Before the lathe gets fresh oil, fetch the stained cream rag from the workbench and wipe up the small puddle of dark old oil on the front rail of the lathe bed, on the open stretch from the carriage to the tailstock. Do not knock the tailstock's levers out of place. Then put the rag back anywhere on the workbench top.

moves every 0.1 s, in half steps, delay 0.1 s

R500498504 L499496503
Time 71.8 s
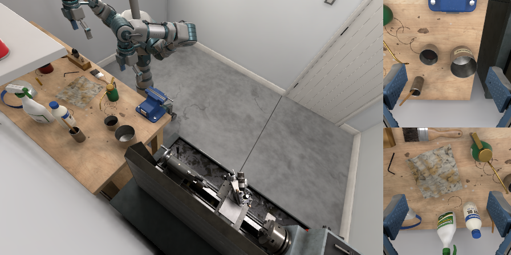C558 R383644471500600500581500441096e347609541 L452650410500600500580500441096e513618457

R497504502
R490514499500498500497
R478532494500496500500
R467550491500494500494
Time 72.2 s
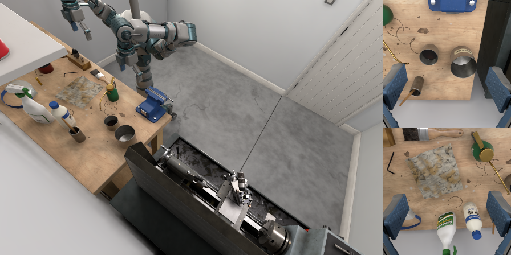C558 R381647470500600500581500442093e346609541 L452650410500600500580500441096e512618457

R455566486500494500500e466528489
R450576485500492500500e464532489
R449582483500492500497e462536485
R449582483498492501494e463538484 L500496504
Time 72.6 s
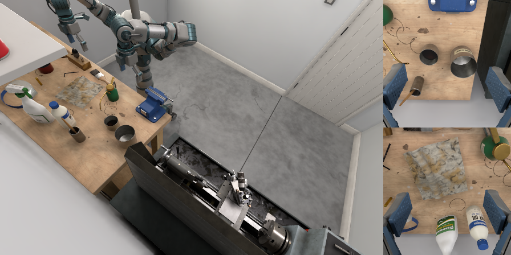C558 R372662466500600500584500446087e339615539 L452650410500600500580500441096e512618457

R449582483498492501500e465540483
R448582481500492500497e467542482
R450582480500492500500e470544480
R451582482498492501496e473546481
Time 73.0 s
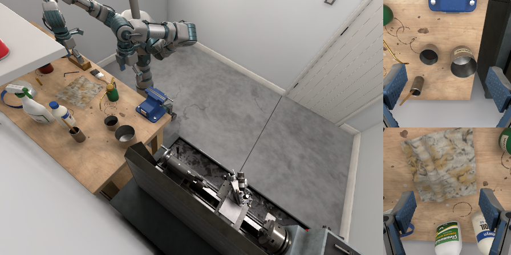C558 R361681461500600500587500451080e330623536 L452650410500600500580500441096e513618457

R454582485498490501500e474546483
R457584485500488500500e477546481
R461582488500492500500e480544481
R467578491e483542482
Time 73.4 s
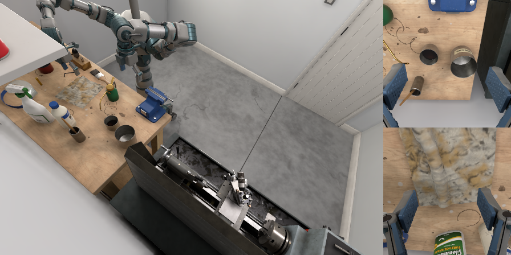C558 R351700457500600501591500458076e325633533 L452650410500600500580500441096e513618457

R476576495e487540482
R485578497498500501500e489542481 L500498504
R493578499e492540482
R498574501e495536482
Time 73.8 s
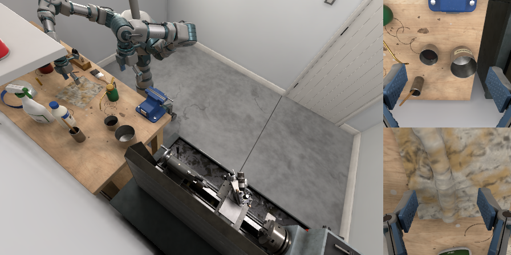C558 R346718455500600501591500459076e321642530 L452650410500600500580500441096e513618457

R500560504e497530483
R500538504
R500520504
hold
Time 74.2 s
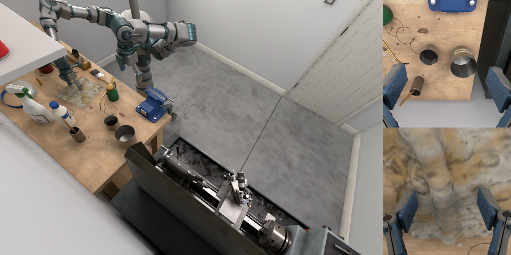C558 R346730455500600500591500459076e320647527 L452650410500600500580500441096e513618457

hold
hold
hold
hold
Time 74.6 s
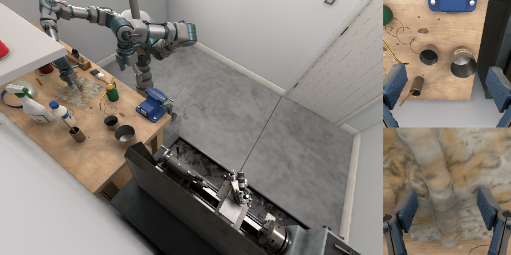C558 R346730455500600500591500459076e320648527 L452650410500600500580500441096e513618457

R499494505
hold
hold
hold
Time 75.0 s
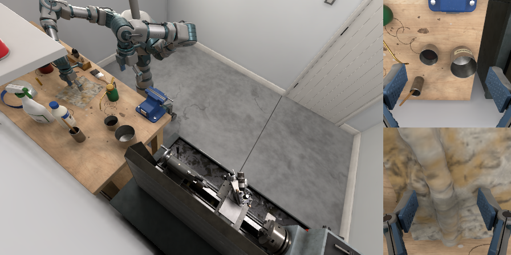C558 R346730456500600500591500459076e320648527 L452650410500600500580500441096e513618457

hold
R499502503
R499508503
R499510503
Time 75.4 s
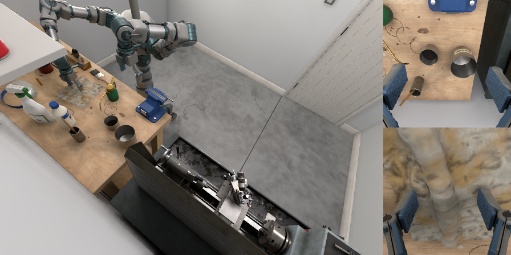C558 R346730456500600500591500459076e320648527 L452650410500600500580500441096e513618457

R501508502
R501506502
R499508503
R499508503
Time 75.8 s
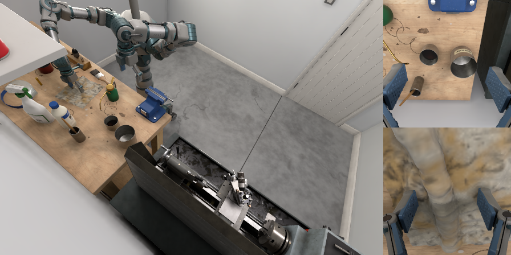C558 R346733456500600500591500459076e320649526 L452650410500600500580500441096e513618457

R500508504
R500508504
R499508503
R499508503
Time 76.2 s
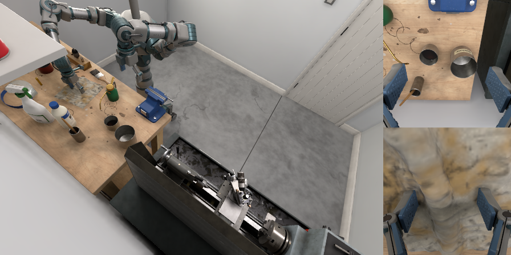C558 R346735456500600500591500459076e319651526 L452650410500600500580500441096e513618457

R499508503
R499496503
hold
hold
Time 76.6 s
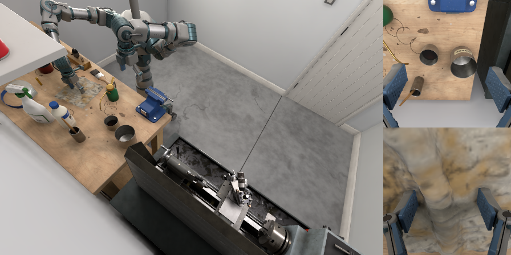C558 R346735456500600500591500459076e319651526 L452650410500600500580500441096e513618457

hold
hold
hold
R499496503500500500490
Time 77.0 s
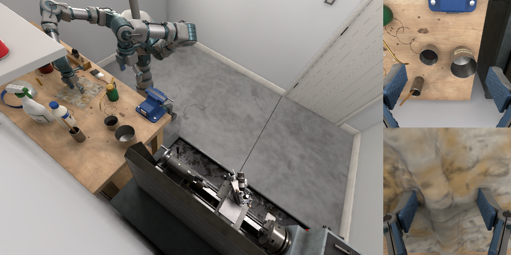C558 R346735456500600500591500459076e319651526 L452650410500600500580500441096e513618457

R499492503500500500490
R499492505500500500490
R500494504500500500490
R499494503500500500490
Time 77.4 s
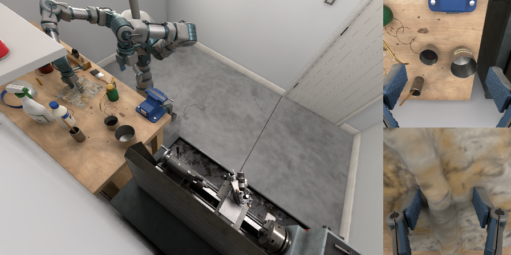C558 R346735456500600500591500459061e319651526 L452650410500600500580500441096e513618457

R499496503500500500490
R499496503500500500490
R499498503500500500490
R499498503500500500490
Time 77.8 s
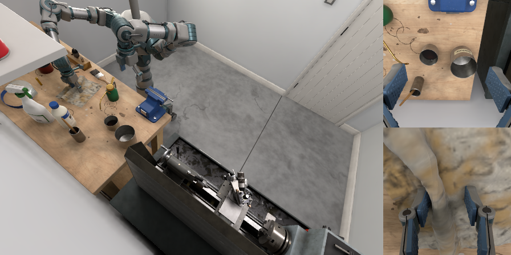C558 R346734456500600500591500459043e319651526 L452650410500600500580500441096e513618457

R499498503500500500490
R499498503498500501490
R499498503498500501490
R499498503500500500490
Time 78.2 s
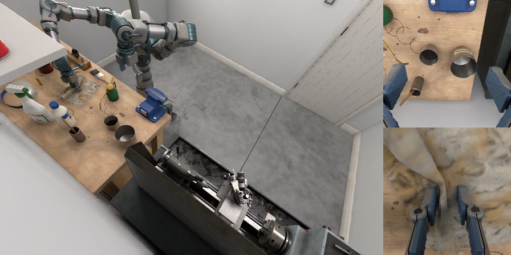C558 R346734456500600499591500459023e319650527 L452650410500600500580500441096e513618457

R499498503500500500491
R501498502500500500492
hold
R500498504500500500495
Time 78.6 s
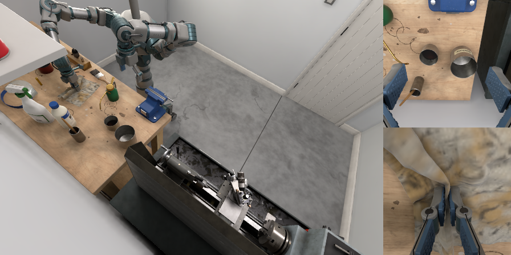C558 R346734456500600500591500459005e319650526 L452650410500600500580500441096e513618457

hold
R499498503
R499490503
R499478503
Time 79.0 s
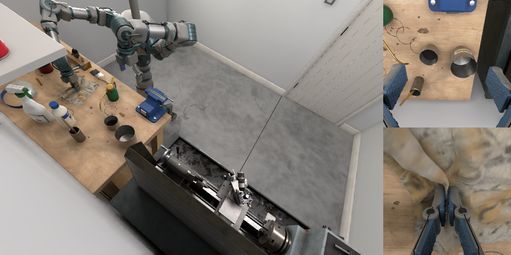C558 R346734456500600500591500459003e319650526 L452650410500600500580500441096e513618457

R499454503
R499432503
R498412504e510462513
R497402506e512456516
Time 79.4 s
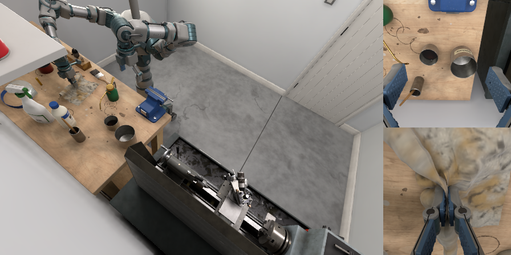C558 R346723456500600500591500459003e319647529 L452650410500600500580500441096e513618457

R491396512e507460521
R486398515e505464525
R480400521497502502500e501464534
R474402524490504506500e498462545
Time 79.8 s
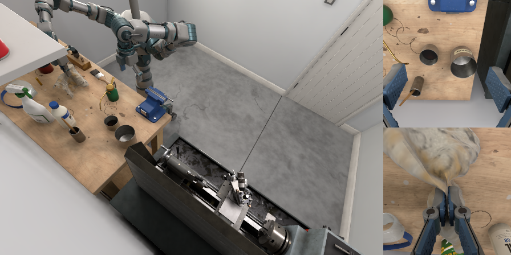C558 R344701458500600499591500459003e321637534 L452650410500600500580500441096e513618457

R467406530484508509500e495462556
R463410535483508510500e493466561
R460412539483508510500e493472564
R457416541483508510500e493476564
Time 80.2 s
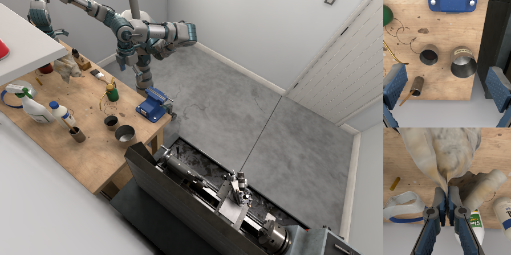C558 R336681464493599487589500454003e319629547 L452650410500600500580500441096e513618457

R458422540484508509500e494482559
R461428536486506508500e496486550
R470444528490504506500
R481464520495504503500
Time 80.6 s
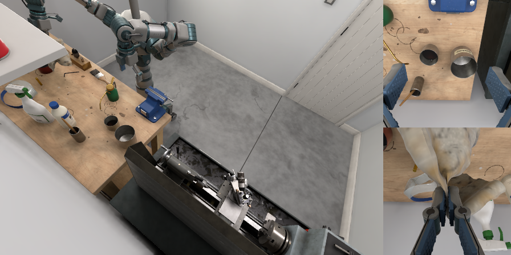C558 R328665472486596476586500450003e318624562 L452650410500600500580500441096e513618457

R490482510498502501500
hold
hold
hold
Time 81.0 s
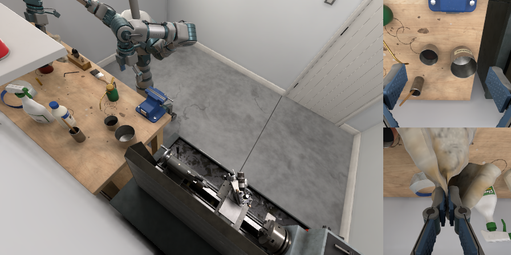C558 R326662474485596475586500449003e318624565 L452650410500600500580500441096e513618457

hold
hold
hold
hold
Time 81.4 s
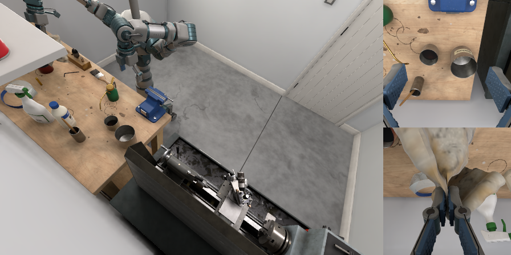C558 R326662474485596475586500449003e318624565 L452650410500600500580500441096e513618457

hold
hold
hold
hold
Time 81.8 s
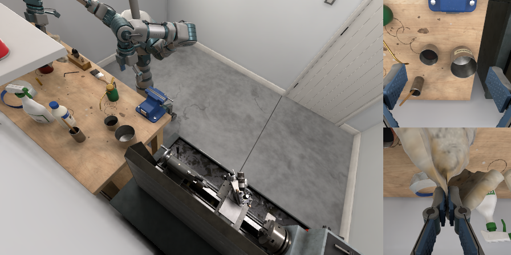C558 R326662473485596475586500449003e318624565 L452650410500600500580500441096e513618457

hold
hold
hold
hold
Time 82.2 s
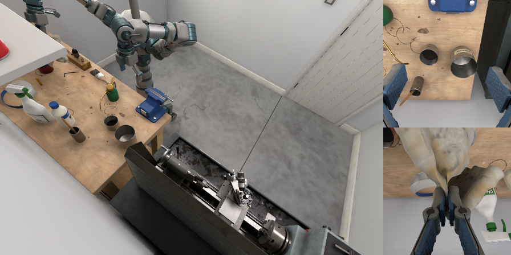C558 R326662473485596475586500449003e318624565 L452650410500600500580500441096e513618457

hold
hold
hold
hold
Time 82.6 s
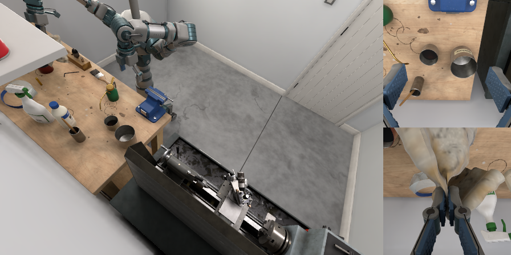C558 R326662473485596475586500449003e318624565 L452650410500600500580500441096e513618457

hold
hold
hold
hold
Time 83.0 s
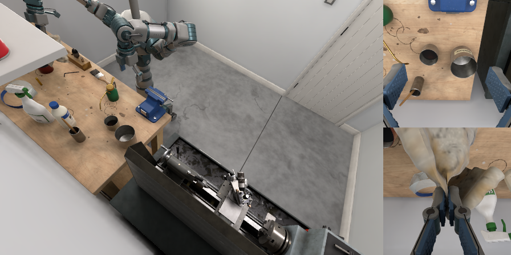C558 R326662473485596475586500449003e318624565 L452650410500600500580500441096e513618457

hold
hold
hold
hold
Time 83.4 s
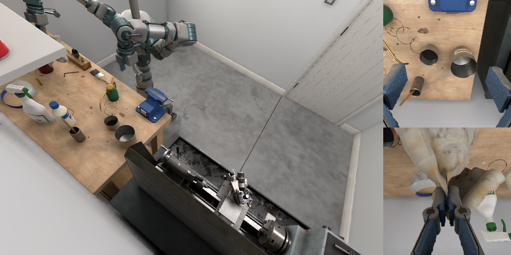C558 R326662473485596475586500449003e318624565 L452650410500600500580500441096e513618457

B500503500
B499508500
R503498501 B498513500
B498519500
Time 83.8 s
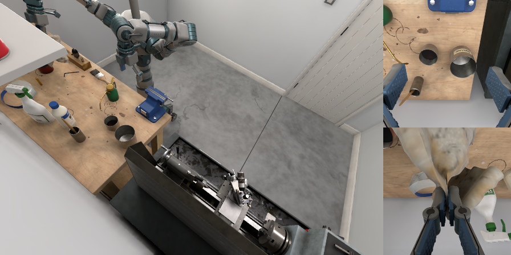C558 R327662473485596475586500449003e319624564 L453650410500600500580500441096e514618456

R511496499499500503500 B497524500
B497529500
B496534500
B495538500
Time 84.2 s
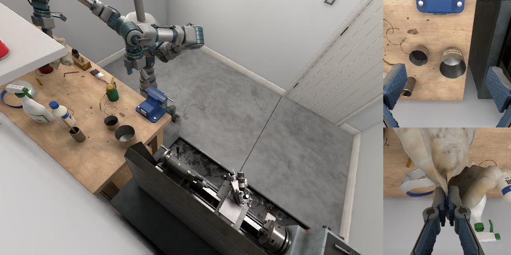C558 R337662467485595474586500449003e328623559 L463650404500600500580500441096e523618451

B495542500
B495546500
B494550499
B493554499
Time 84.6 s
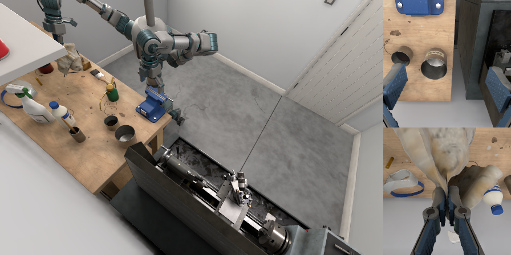C558 R354662458485595474586500449003e344623550 L480650394500600500580500441096e539618442

R504496500 B493558500
B493561500
B493564500
B492567500
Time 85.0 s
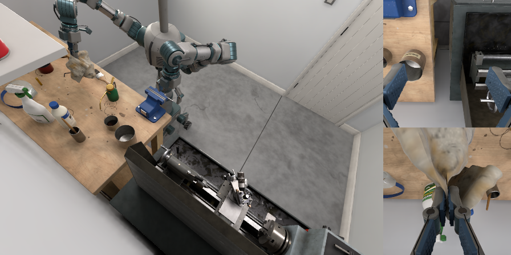C558 R376662445485595474586500449003e365623538 L502650381500600500580500440096e560618430

B492569500
B492570500
B492572500
B491573500
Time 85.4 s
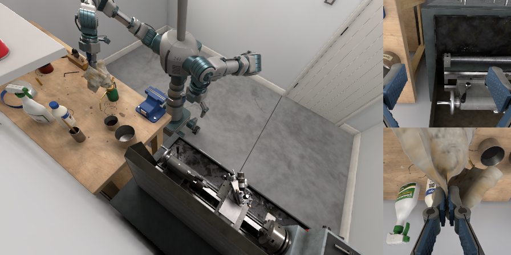C558 R402662430484595475586500449003e391624523 L528650366500600500580500440096e586618415

B491574500
B491574500
B491574500
B491573500
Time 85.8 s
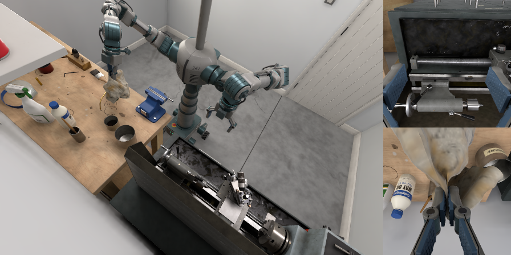C558 R431662414484595475586500449003e419624507 L557650350500600500580500440096e614618399

B492573499
B492572499
B492570500
B492568500
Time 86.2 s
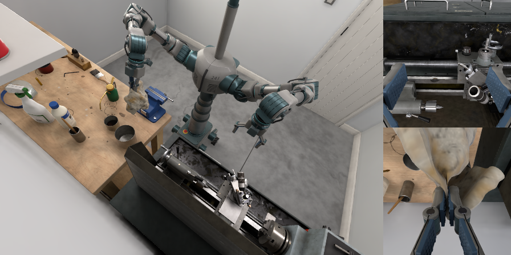C558 R458662398484595475586500448003e447624491 L584650334500600500580500440096e642618382

B492566500
B492564500
B493561500
B493557500
